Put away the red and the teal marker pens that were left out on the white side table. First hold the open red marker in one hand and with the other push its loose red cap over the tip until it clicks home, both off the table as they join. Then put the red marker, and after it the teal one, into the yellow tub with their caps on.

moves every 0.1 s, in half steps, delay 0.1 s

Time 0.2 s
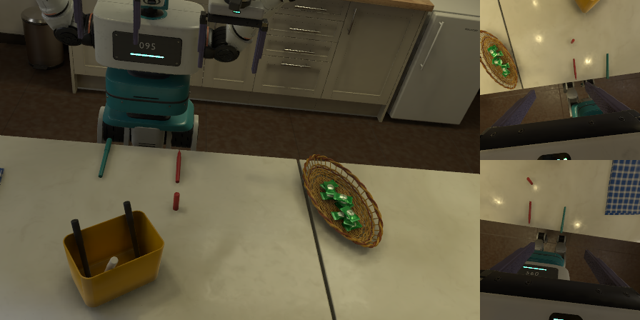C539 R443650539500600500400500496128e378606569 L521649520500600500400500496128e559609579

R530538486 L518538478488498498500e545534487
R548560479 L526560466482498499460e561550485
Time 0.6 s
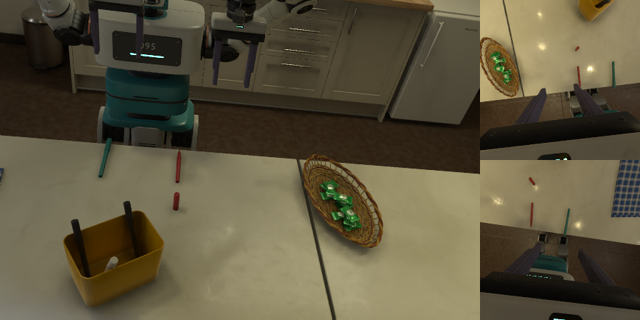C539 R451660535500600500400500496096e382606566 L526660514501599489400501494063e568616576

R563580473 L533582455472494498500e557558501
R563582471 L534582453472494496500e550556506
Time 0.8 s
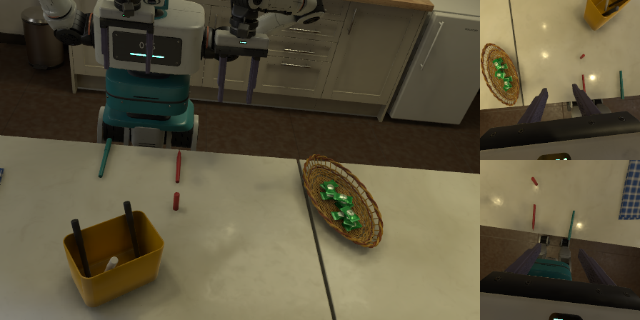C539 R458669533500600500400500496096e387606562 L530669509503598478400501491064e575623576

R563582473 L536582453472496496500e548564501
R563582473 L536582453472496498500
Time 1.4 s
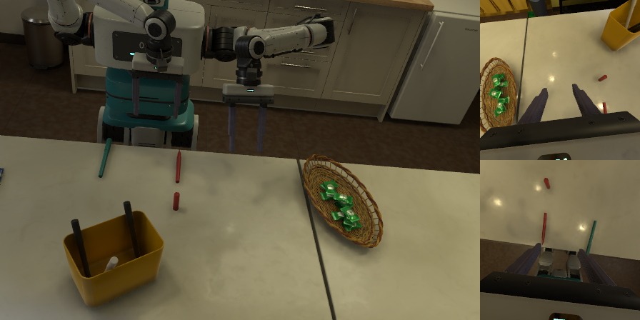C539 R479697523500600500400500496096e408614548 L541697493509586450401502485064e589642578

R563582473e567546470 L535578457472494498500e524564504
R559582473e567550472 L533574459474494496500e520566499
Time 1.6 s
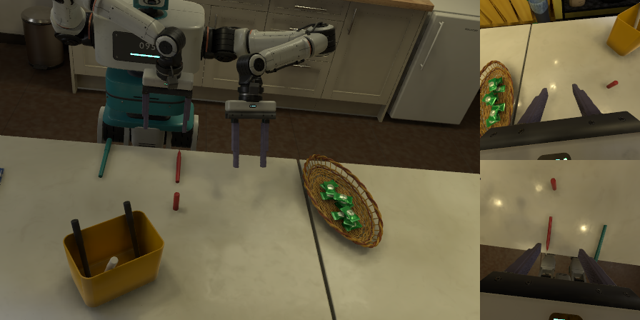C539 R486706520500600501400500496096e416618545 L545706488511580441401501483064e592648579

R550584477e555554472 L528558466480496497500e514552500
R537584483e534562463 L518538478486498498500
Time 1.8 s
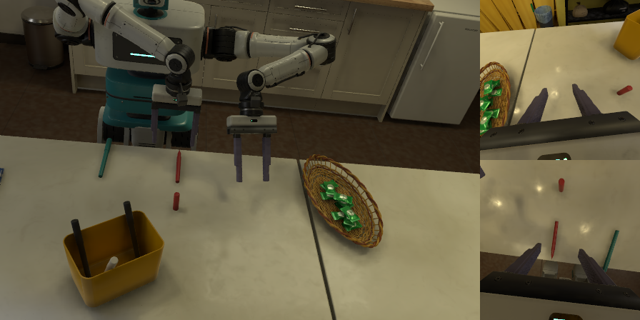C539 R492716518500600501400500496096e423624542 L549714483513574434402500481064e594655578

R522568491e512560461 L510520489
R507548495e502540474 L505508497498500500500
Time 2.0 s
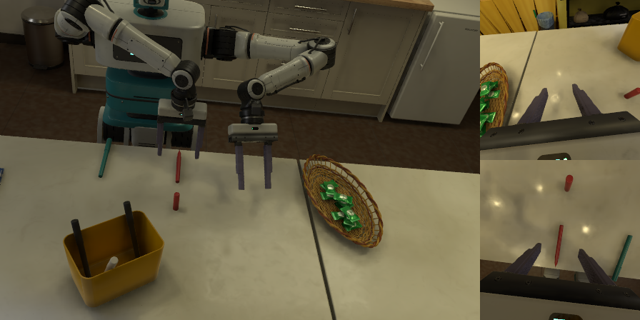C539 R496725516500600501400500496096e428631538 L550717481514571431402500481064e595659578

R500526498
R500508500
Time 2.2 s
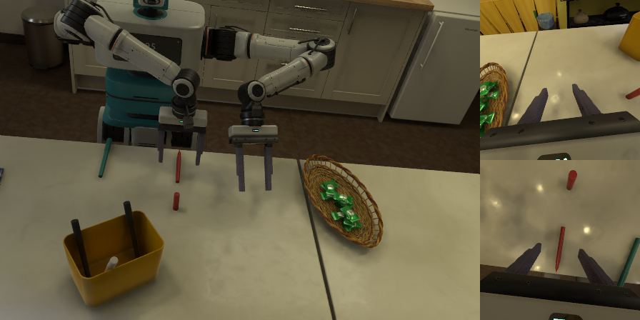C539 R496729516500600500400500496096e428636535 L550718481514571431402500481064e596659579

hold
hold
R500510500
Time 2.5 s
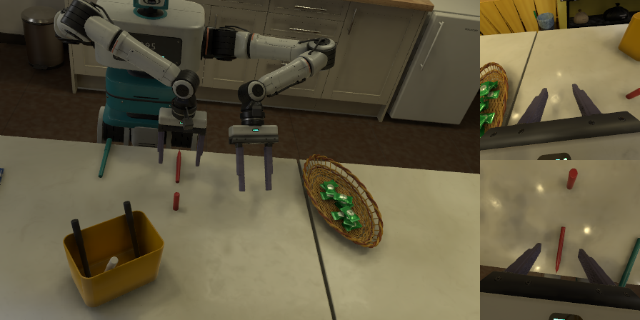C539 R496730516500600500400500496096e428637534 L550718481514571431402500481064e596659579

R500520500
R500528500
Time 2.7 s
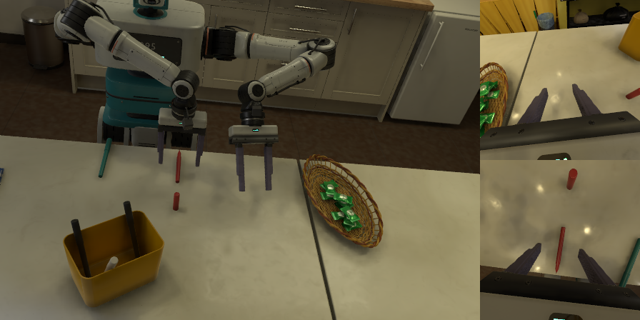C539 R496731516500600500400500496096e428637534 L550718481514571431402500481064e596659579

R500530502500500500460
R500524502500500500460
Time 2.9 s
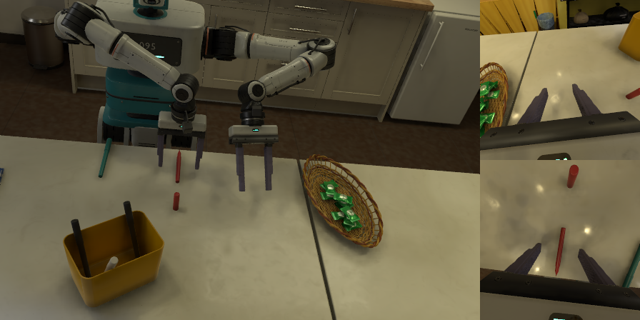C539 R496734516500600500400500496096e429638534 L550718481514571431402500481064e596659579

R500514500500500500460e499512494
R500506500500500500460e499512494
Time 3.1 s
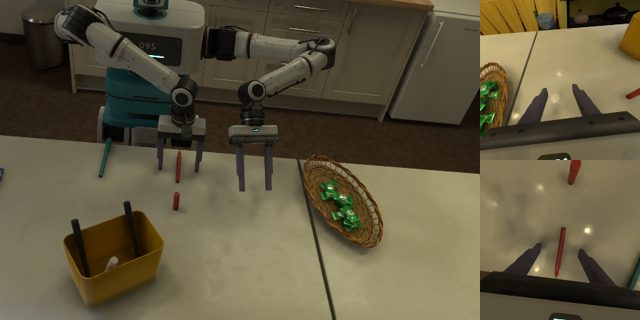C539 R496736516500600500400500496094e429640533 L550718481514571431402500481064e596659579

R500502500500500500463
hold
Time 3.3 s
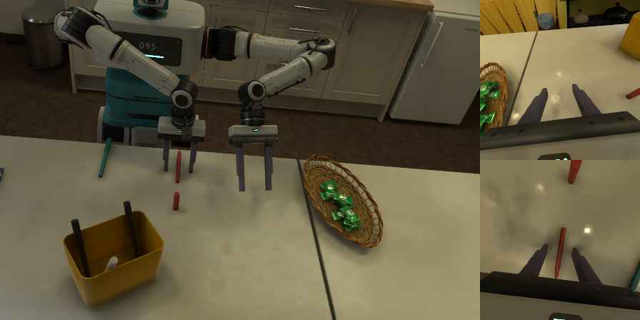C539 R496737516500600500400500496054e429641532 L550718481514571431402500481064e596659579

R502500500500500500465
R500500500
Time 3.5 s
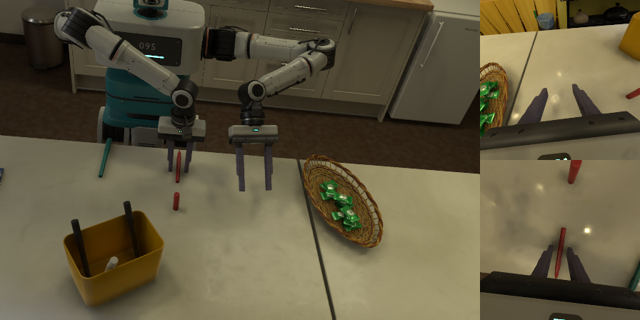C539 R496737516500600500400500496035e429641532 L550718481514571431402500481064e596659579

hold
hold
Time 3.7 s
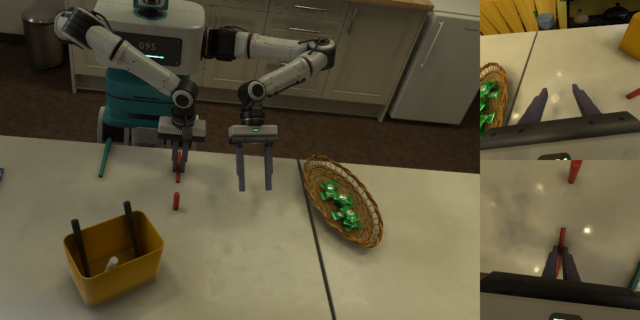C539 R496737516500600500400500496011e429641532 L550718481514571431402500481064e596659579

hold
hold
R501486496500500500508
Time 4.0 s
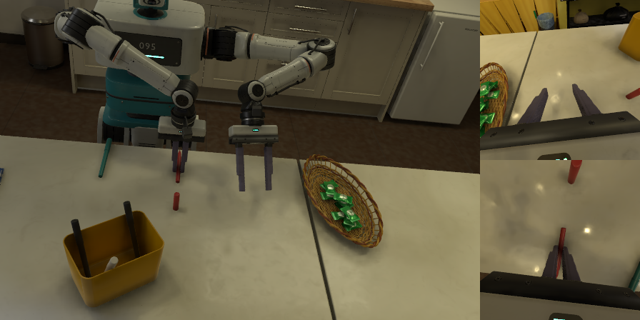C539 R496737516500600500400500496011e429641532 L550718481514571431402500481064e596659579

R501468492502502498500
R500442488505506497500
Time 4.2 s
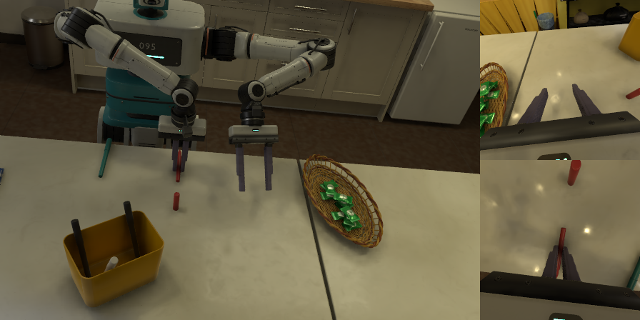C539 R497735516500600500400500496011e429641532 L550718481514571431402500481064e596659579

R495426483507508495500
R483432477509514493500
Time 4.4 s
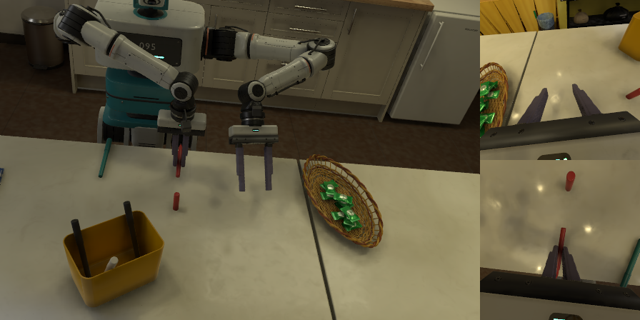C539 R496728514502600502400502499012e427639533 L550718481514571431402500481064e596659579

R470450473512518490500
R457472467516522488500e438500484
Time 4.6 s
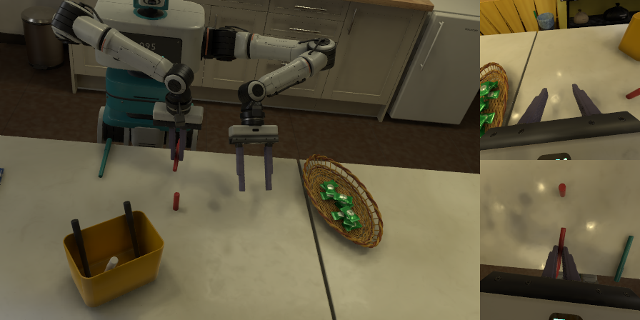C539 R494721511505600505400505505012e423637532 L551718481514571431402500481064e595659579

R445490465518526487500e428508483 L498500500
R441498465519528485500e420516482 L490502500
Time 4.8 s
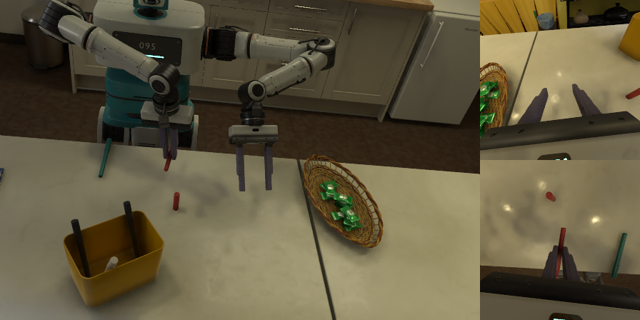C539 R489718507511599511402510515012e416637530 L550718481514571431402500481064e596659579

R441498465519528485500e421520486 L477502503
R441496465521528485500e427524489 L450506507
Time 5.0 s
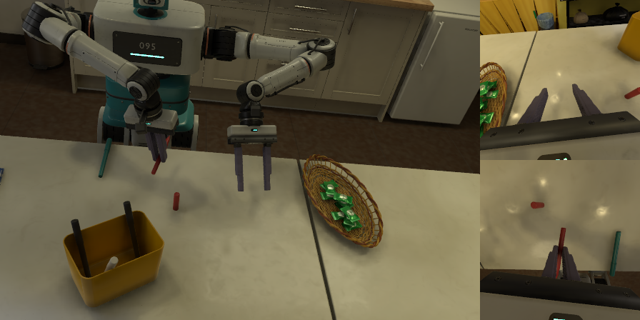C539 R482718503519597516405514526012e406639528 L549718481514571431402500481064e595659578

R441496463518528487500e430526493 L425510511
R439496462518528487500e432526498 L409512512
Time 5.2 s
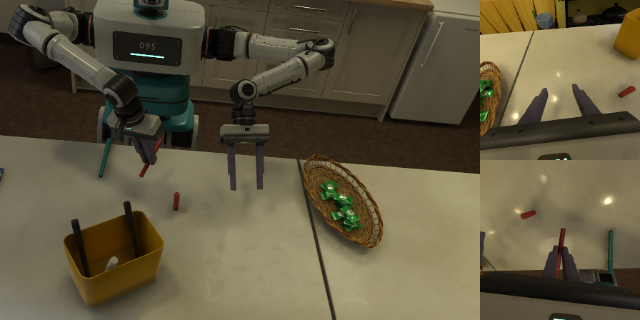C539 R475717499527594521409517538010e398641527 L542719482514571431402500481064e593657574

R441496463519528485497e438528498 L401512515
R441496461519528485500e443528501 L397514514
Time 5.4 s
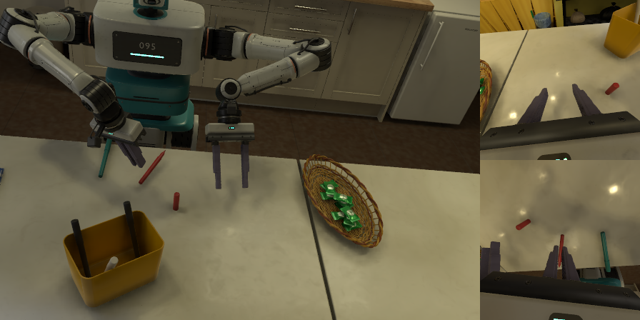C539 R468717495535591524415519549009e390644527 L532720484514571431402500480064e589654566

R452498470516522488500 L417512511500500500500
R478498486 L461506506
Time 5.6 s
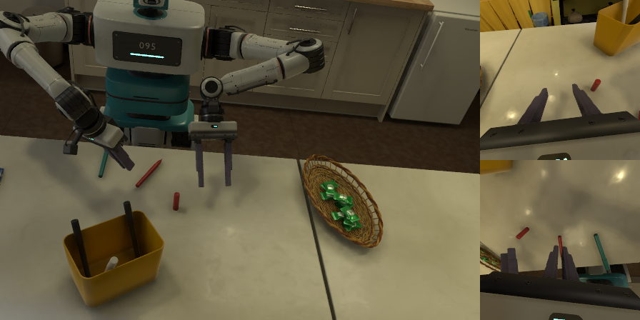C539 R462717491543586527422520559009e384647527 L521722485514571431402500480064e581651556

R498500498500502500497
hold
